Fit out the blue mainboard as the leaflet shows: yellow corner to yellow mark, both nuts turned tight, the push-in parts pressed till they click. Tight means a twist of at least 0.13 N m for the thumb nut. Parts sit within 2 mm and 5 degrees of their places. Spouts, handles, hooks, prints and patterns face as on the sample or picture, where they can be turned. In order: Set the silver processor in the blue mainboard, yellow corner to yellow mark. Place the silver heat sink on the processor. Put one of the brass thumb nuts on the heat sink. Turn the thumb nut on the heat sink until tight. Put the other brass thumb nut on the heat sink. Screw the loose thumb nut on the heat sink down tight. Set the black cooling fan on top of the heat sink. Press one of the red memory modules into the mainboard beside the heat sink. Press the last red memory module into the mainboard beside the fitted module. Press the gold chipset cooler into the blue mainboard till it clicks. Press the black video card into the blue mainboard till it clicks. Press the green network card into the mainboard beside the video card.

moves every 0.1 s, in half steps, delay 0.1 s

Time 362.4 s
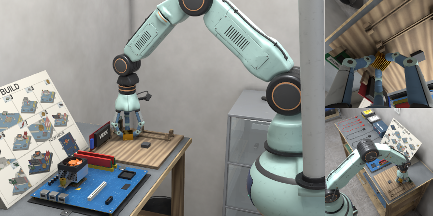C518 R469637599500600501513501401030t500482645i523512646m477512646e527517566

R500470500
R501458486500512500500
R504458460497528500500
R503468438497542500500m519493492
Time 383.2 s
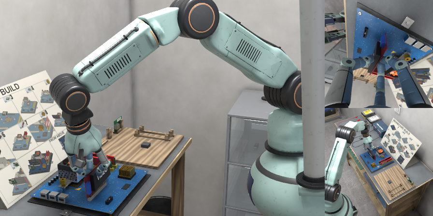C518 R454623499511593534410494544008t500480645i508505646m500507641e517525509

hold
hold
R500530503
R500522503
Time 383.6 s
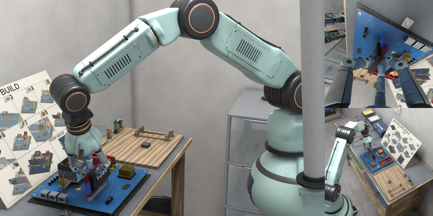C518 R454623499511593534410494544008t500482644i507506646m499508641e517525509

R500514503
R503506503
R503498503
R502492501
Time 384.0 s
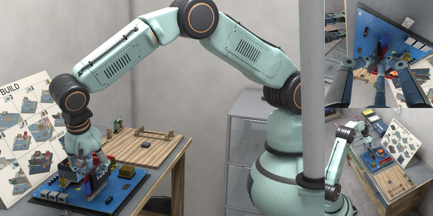C518 R454623499511593534410495544008t500481644i507506646m499508641e517525510

hold
R500496500
hold
hold
R501500498505502504500
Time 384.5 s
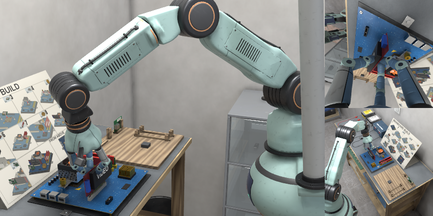C518 R454622499511593534410495544008t500481645i507506646m499507641e518524510

R504500498508502509500
R505500497508500509500
R505502497507500508500
R501502498503500505500
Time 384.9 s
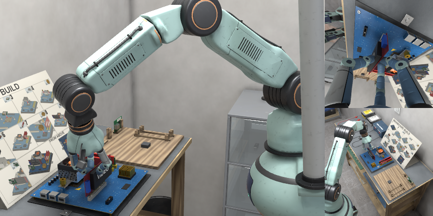C518 R454622499507592539411488544008t500481645i507506646m499507641e519523509

R500500500
hold
hold
R501502498502500501500
R503504500
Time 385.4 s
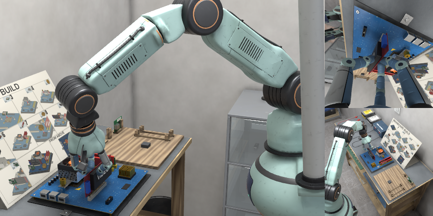C518 R455622499505592540411486544008t500481645i507506646m499507641e519522508

R503506500502502501500
R500508500
R500512500
R500518500
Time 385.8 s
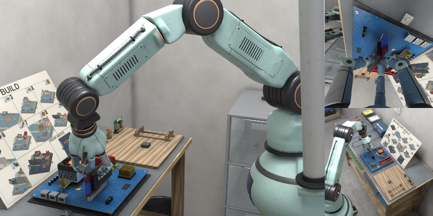C518 R455623499504591540412484545008t500481644i507506646m499507641e519522508

R500522500
R499526502
R499530502
R499534502501500498500
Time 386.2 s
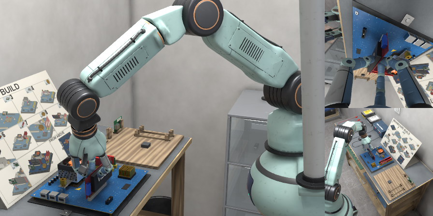C518 R455623498504591540412484545008t500481644i507506646m499508641e519523508

R499530502
hold
hold
R499520502t500526486i469480472m522483479
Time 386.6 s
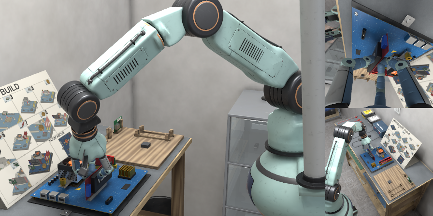C518 R455625498504591541412484544008t500482644i507506646m498508641e519523507

R499514502t500509496i488492492m508493494
R499508502t500499500i501500500m499500500
R499502502t500497500i502501500m498501500
R499486502t500495500i503502500m496502501
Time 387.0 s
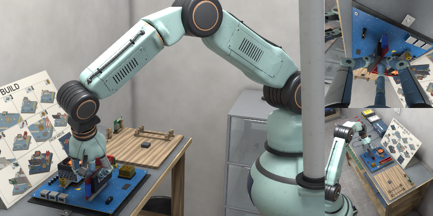C518 R455624498504591541412484545011t500480645i509508646m497509641e519523507

R499468502t500490501i512506500m486505503
R500472500t500490502i512505500m485505504
Rt500496501m486503503
Rt500503501i506501500m491501502
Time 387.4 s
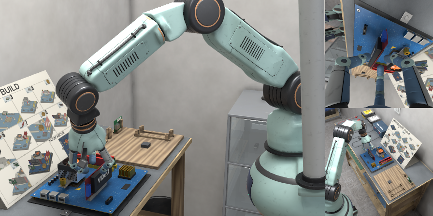C518 R455620499504591541412484545030t500471646i517512646m487512644e520521508

hold
Rm497500501
hold
R500494510t500505500i496498500m507495501
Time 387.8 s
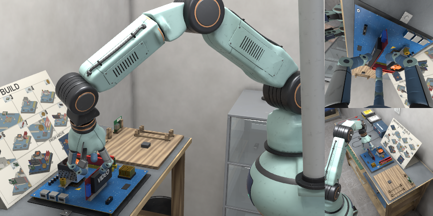C518 R455620499504591541412484545036t500473647i523513646m478513646e520521508

R500480528497498500500m503498500
R502476555494498501500t500505500i496498500m504498500
R502486584493498499500t500505500i496498500m504498500
R502496599491498498500t500505500i496498500
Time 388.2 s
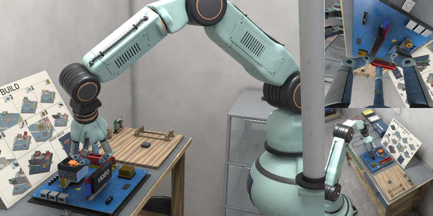C518 R455617505504592539412485544028t500478647i519511646m482510646e522517512

R501500604491496498500t500501500i499499500m501499500
R503500605490496500500t500508497i490494495m510494495
R503500605490496500500t500501500i499500500m501499500
R503498605490496500500t500506497i492496496m508495496
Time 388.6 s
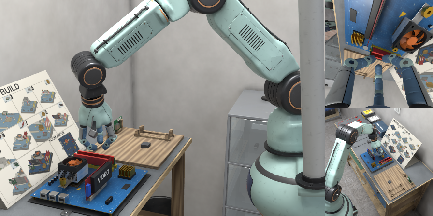C518 R456616529504595531410489543013t500485645i513507645m488507645e525511525

R503500605490496500500t500497501i503502502m496502502
R502500607489496501500i502501502
R503500608487496500500
R502498607487496500500t500499501
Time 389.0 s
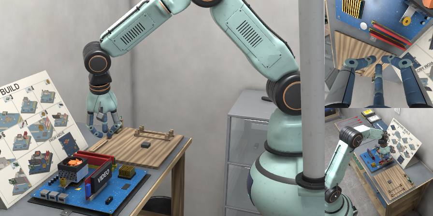C518 R456616549503597524409492541014t500484646i513508645m488507646e528508537

R503500605489496501500
R503500605489496501500
R503500605490496500500
R502500607490496500500
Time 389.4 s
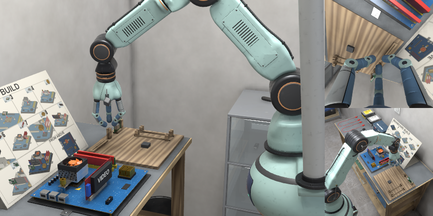C518 R457616574502599513408496539018t500483647i514509647m486508646e529508548

R503502605490496500500
R503502605492496501500
R504504606492496501500
R504508598492496501500
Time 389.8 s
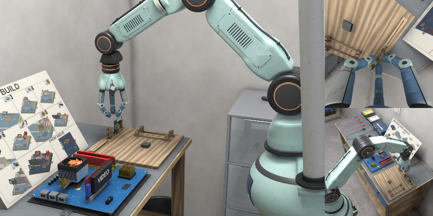C518 R457616597501600505407499536018t500483647i514509647m486508646e527513560

R504518585494496501500
R501532565496498502500
R500542538497500500500
R501536518
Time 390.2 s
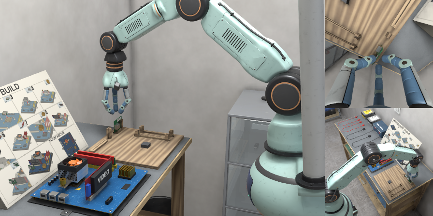C518 R458622613500600500406500534018t500483647i514509647m485508646e525521571

hold
R500502500
hold
hold
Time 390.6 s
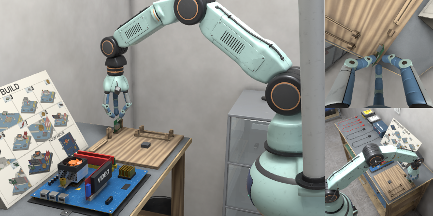C518 R458625615501600500406501534018t500483647i514509647m485508646e524524573

R498510496499498502500
R498520493
R499522494
R500520497
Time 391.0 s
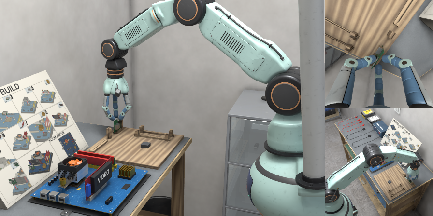C518 R458628614500600500406500533018t500483647i514509647m485508646e524524573

R500514500
hold
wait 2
R502500501t500505500i496497500m504498500
R503500503
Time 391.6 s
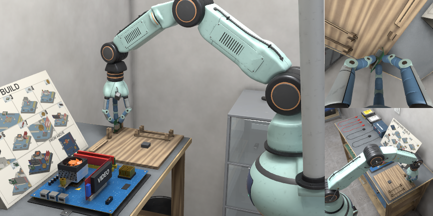C518 R458630614500600500406500534018t500483647i514509647m485508646e523525573

Rt500505500i495497500m504498500
Rt500505500i495497500m504498500
Rt500505500i495497500m504497500
R500498500t500505500i494497499m505497500
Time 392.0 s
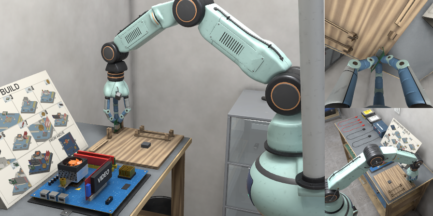C518 R458630614500600500406500534009t500489647i511506647m489506647e523525573

R500484500t500501499i497498498m502499499
R500468500t500514491i482488486m518490487
R501460498t500527481i469480471m531481471
R501458498t500534472i462477458m537478459
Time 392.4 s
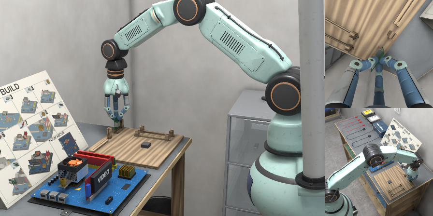C518 R458627614500600500406500533003t500490647i507505647m492505647e524524573

R501454493i464477460m535478461
R500450484t500532474i464478459m535479461
R503448458
R504450431
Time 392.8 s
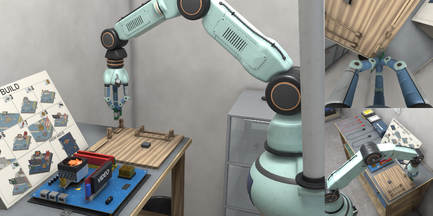C518 R458616612500600500406500534000t500493645i505504645m495504645e527519571

R506460410
R506474400
R506486397
R506492394
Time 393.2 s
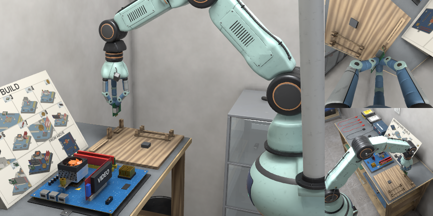C518 R459608595500600500406500534000t500493645i505504645m495504645e531510560

R506496394
R507500393
R507500393
R507500395
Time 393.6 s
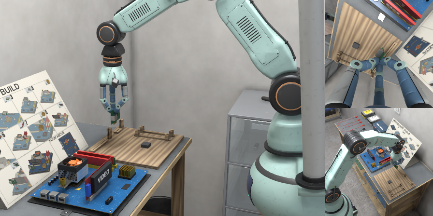C518 R460607574500600500406500534000t500493645i505504645m495504645e535504550

R507500395
R506500394499502502500
R506500394
R506500394
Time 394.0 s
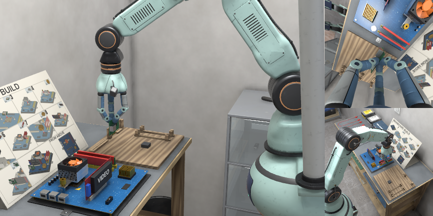C518 R462607549500600501406499534000t500493645i505504645m495504645e537501542

R507502395
R506502394
R507504395
R506508394
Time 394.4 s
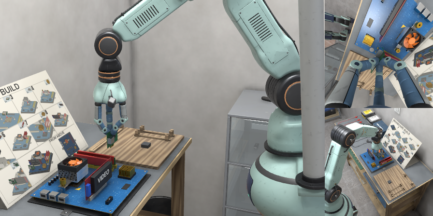C518 R463607526499600501406499534000t500493645i505504645m495504645e538500534

R506514394
R506520397
R507530405
R504540418
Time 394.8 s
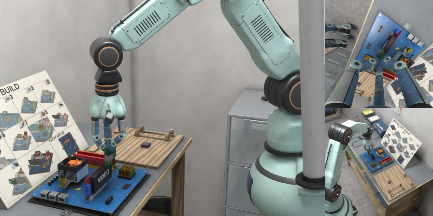C518 R465610503500600501406499534000t500493645i505504645m495504645e536502525

R504548441
R503552461
R502546481
R501536493
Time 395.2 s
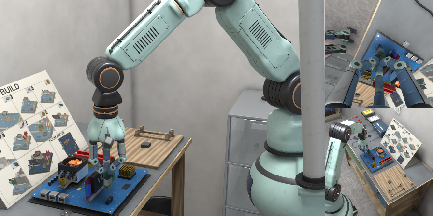C518 R465620490500600501406499534000t500493645i505504645m495504645e531507518

R498520499
R500506500
R500500500
hold
